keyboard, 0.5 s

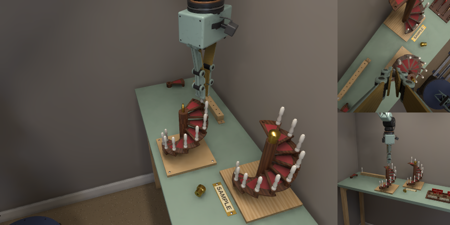R 79 404 600, 0 100 0, -70 0 -71, 8. Base. Camera 652, -4 63 78, 100 7 0

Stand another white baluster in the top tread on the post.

> f11 w1 x8
